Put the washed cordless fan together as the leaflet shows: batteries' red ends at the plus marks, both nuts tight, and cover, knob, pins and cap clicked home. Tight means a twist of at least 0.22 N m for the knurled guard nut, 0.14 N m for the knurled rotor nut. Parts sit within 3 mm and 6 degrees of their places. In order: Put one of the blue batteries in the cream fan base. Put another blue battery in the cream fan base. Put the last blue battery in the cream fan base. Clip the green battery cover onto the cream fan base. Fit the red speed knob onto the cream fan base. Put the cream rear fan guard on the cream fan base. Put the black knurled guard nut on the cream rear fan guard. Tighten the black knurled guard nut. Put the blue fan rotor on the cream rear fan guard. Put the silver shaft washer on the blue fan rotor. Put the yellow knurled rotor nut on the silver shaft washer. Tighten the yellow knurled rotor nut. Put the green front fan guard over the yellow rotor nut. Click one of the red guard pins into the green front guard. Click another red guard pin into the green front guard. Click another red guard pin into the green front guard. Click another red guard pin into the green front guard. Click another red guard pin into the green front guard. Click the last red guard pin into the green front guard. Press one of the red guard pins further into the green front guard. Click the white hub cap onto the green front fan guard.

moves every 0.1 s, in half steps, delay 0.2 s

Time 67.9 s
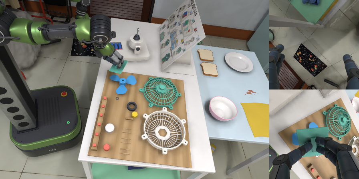C552 R504653411553584510579455459006t500488643i512511646m488511646e403604393 L450710546532592522424539448126t500575645i512426647m488426647e385604504

R493496544458422485500
R495496545458420485500
R495498545458420487500
R495498545458422487500
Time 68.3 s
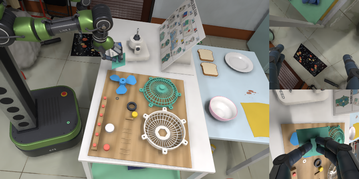C552 R504653419554583515582444511006t500488644i512511646m488511646e405604392 L450710546532592522424539448126t500575645i512426647m488426647e385604504

R495500545457422489500
R494500547457422489500
R496500547457422489500
R496500547459420490500
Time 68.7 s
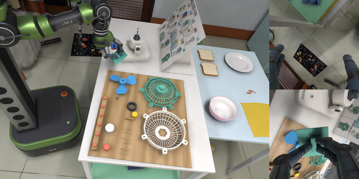C552 R504653427552583519562448559006t500488644i512511646m488511646e407604391 L450710546532592522424539448126t500575645i512426647m488426647e385604504

R497500545458420492500
R497502545458420494500
R496502547460420494500
R496504547461420495500
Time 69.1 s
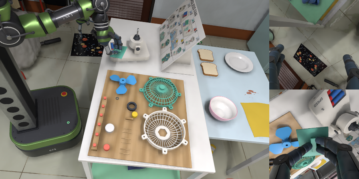C552 R503653436546586521523466591006t500488644i512511646m488511646e410604392 L450710546532592522424539448126t500575645i512426647m488426647e385604504

R497504550461418497500
R497504550463418498500
R497504552462418499500
R497506552463418502500
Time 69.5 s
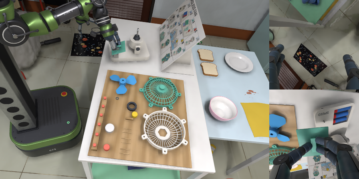C552 R503654444537590521476488596006t500488644i512511646m488511646e412604394 L450710546532592522424539448126t500575645i512426647m488426647e385604504

R497508552465416503500
R498508554468416506500
R497508556469416510500
R499508557469418515500
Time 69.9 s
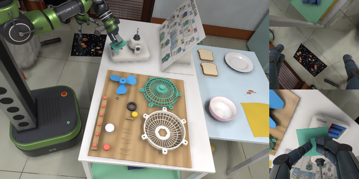C552 R502656453526595517433506574006t500488644i512511646m488511646e415604396 L450710546532592522424539448126t500575645i512426647m488426647e385604504

R498510561471418517500
R497514563472418520500
R497514563477418517500
R498516559483422513500
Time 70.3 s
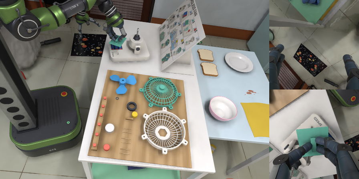C552 R502658464510599508406507532006t500488644i512511646m488511646e420604402 L450710546532592522424539448126t500575645i512426647m488426647e385604504

R496520554488432509500
R497526545494446506500
R495530532497464503500
R498530518500480500500
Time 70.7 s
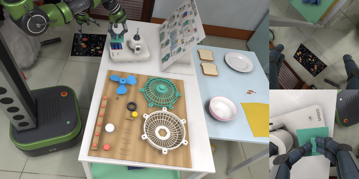C552 R502661473501600500400501491006t500488644i512511646m488511646e425602408 L450710546532592522424539448126t500575645i512426647m488426647e385604504

R498520506
hold
hold
hold
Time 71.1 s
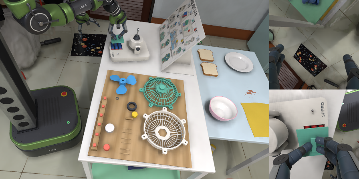C552 R502665476501600500402501482006t500488644i512511646m488511646e426602409 L450710546532592522424538448126t500575645i512426647m488426647e385604504

hold
R498500499
hold
R498506499499500502500
R498518499
R496532499499500504500
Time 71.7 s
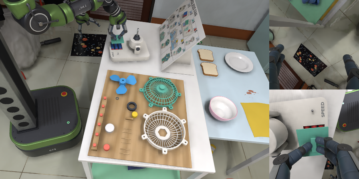C552 R501666476501600500402501482006t500488644i512511646m488511646e426602409 L450710546532592522424538448126t500575645i512426647m488426647e385604504

R496540499499500504500
R497538497497500503500
R497532497
R496524499
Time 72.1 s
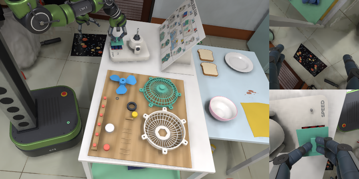C552 R501671476499600499402499482006t500488644i512511646m488511646e427602410 L450710546532592522424539448126t500575645i512426647m488426647e385604504

R496520499t500519491i500480490m500480490
R498518499
R499518497
R499518497
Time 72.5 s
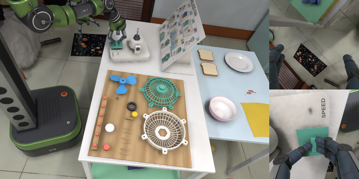C552 R501676476498600498402498482006t500487644i512510646m488510646e427602411 L450710546532592522424539448126t500575645i512426647m488426647e385604504

R498518499
R498522499
Rt500522489i500483492m500483492
hold
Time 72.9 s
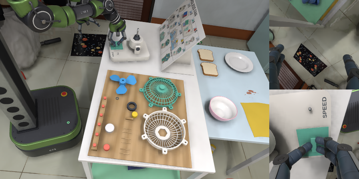C552 R501677476499600499402499482006t500488644i512510645m488510645e428601411 L449710546532592522424539448126t500575645i512426647m488426647e385604504

hold
R498516499
R496510499
R496506499
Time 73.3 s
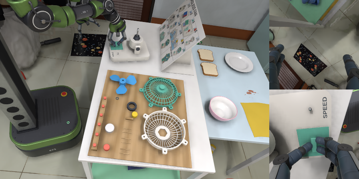C552 R501677476499600499402499482006t500488643i512511645m488511645e428601411 L450710546532592522424539448126t500575645i512426647m488426647e385604504

R496500499
R498496499
R498492499
hold
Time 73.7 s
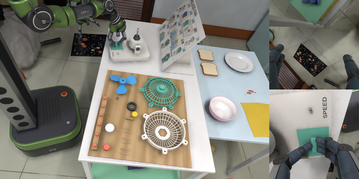C552 R501677476498600499402498482006t500488643i512511645m488511645e428602411 L450710546532592522424538448126t500575645i512426647m488426647e385604504

R497492501
hold
hold
R498492499
Rt500511495i500490496m500491496
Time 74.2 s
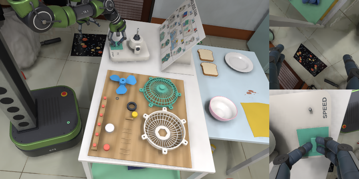C552 R501677476498600498402498482006t500488644i512511646m488511645e428602411 L450710546532592522424538448126t500575645i512426647m488426647e385604504

Rt500500499i500499500m500499500
Rt500499500i500501500m500501500
Rt500498500i500503500m500503500
Rt500497500i500503499m500503499
Rt500491501i500509500m500509500
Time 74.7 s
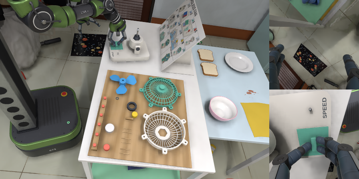C552 R501676476499600499402498482010t500486644i512513646m488513646e427601411 L450710546532592522424539448126t500575645i512426647m488426647e385604504

Rt500490501i500511500m500511500
Rt500491501m500509501
Ri500506501m500506501
hold
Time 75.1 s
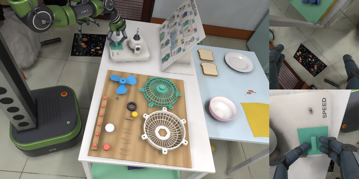C552 R501676476499600499402498482027t500477645i512522646m488522646e428601411 L450710546532592522424538448126t500575645i512426647m488426647e385604504

hold
Rt500499500
hold
R498498499
R499488497
R499474497
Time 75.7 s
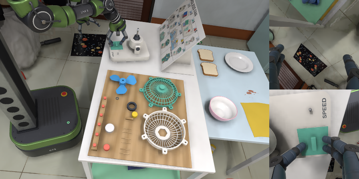C552 R501676476499600498402498482035t500473645i512526647m488526647e428601411 L450710546532592522424538448126t500575645i512426647m488426647e385604504

R498458487500502500500
R499448472500506500500
R500446445500514500500
R499450417499522502500
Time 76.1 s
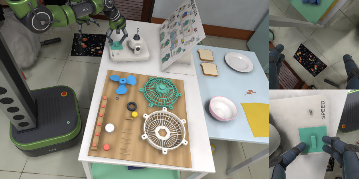C552 R501671474499600499401498483036t500473645i512526647m488526647e426602409 L450710546532592522424538448126t500575645i512426647m488426647e385604504

R500456392499528502500
R499464375499534502500
R501472365500538500500
R500478362500542500500
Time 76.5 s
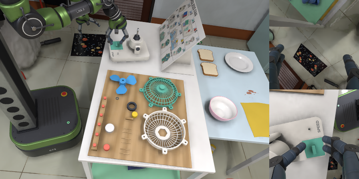C552 R501663458498600499400498498036t500473645i512526647m488526647e420604401 L450710546532592522424539448126t500575645i512426647m488426647e385604504

R500482362500544500500
R500486362499546502500
R501490365497548501500
R499494368497548501500
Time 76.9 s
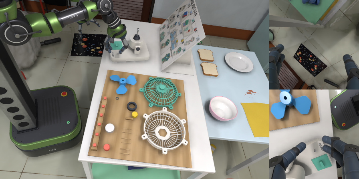C552 R501659435497600501403497523036t500473645i512526647m488526647e412604393 L450710546532592522424539448126t500575645i512426647m488426647e385604504

R501498371497548501500
R500500373500548500500
R499500375500548500500
R499502377498550499500
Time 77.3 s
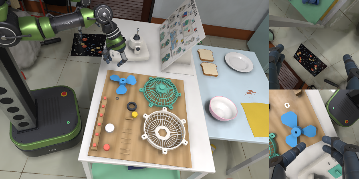C552 R501659413496600502413496550036t500473645i512526647m488526647e406604392 L450710546532592522424539448126t500575645i512426647m488426647e385604504

R501504377497550501500
R501506377497548501500
R501506375499548502500
R501508375500548500500
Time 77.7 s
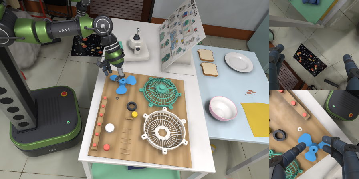C552 R501659392497600503431495572036t500473645i512526647m488526647e405604393 L450710546532592522424539448126t500575645i512426647m488426647e385604504

R500510373498548499500
R501512369498548499500
R500514367498548499500
R501514363498548499500
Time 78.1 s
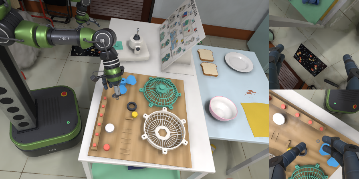C552 R501661370497600505454495589036t500473645i512526647m488526647e408604394 L450710546532592522424539448126t500575645i512426647m488426647e385604504

R500518360497544501500
R502522361497542501500
R501524365498538499500
R501528371498536499500
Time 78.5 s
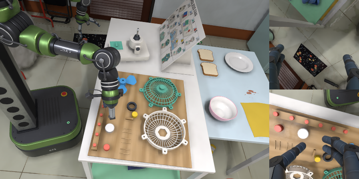C552 R501664347498600505479494598036t500473645i512526647m488526647e417604391 L450710546532592522424539448126t500575645i512426647m488426647e385604504

R500532386500530500500
R501536407498522499500
R502538435498514499500
R500536464
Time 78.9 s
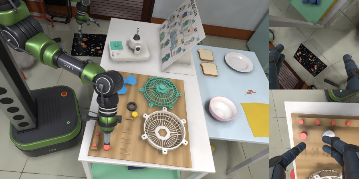C552 R501670327499600506498494600036t500473645i512526647m488526647e427603385 L450710546532592522424539448126t500575645i512426647m488426647e385604504

R499528485
hold
R498504499
hold
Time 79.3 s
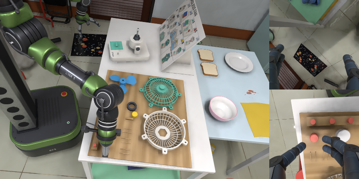C552 R501675322500600505501495600036t500473645i512526647m488526647e430602382 L450710546532592522424539448126t500575645i512426647m488426647e385604504

hold
R496510501
R496522501500502500500
R496532501
R497534501
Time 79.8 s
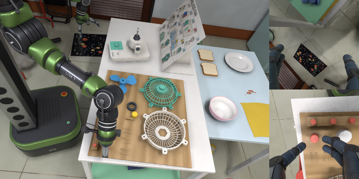C552 R501677322500600505501495600036t500473645i512526647m488526647e430602382 L450710546532592522424539448126t500575645i512426647m488426647e385604504

R497534501501500498500
R497530501
hold
hold
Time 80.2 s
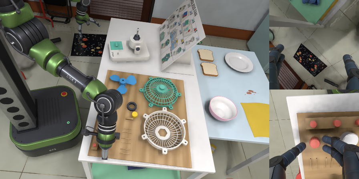C552 R501683323500600506502494600036t500473645i512526647m488526647e431602381 L450710546532592522424539448126t500575645i512426647m488426647e385604504

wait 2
R497500501
Rt500503501i500495500m500496500
Rt500511501i500489500m500489500
Rt500506499i500494499m500495499
Rt500516494i500487496m500487496
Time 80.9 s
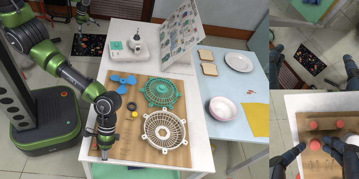C552 R501684322500600505502495600032t500474646i512524647m488524647e431602381 L450710546532592522424539448126t500575645i512426647m488426647e385604504

Rt500524488i500480492m500480492
Rt500523490i500480493m500480493
R498494499t500522490i500481492
R498482506i500481492m500481492
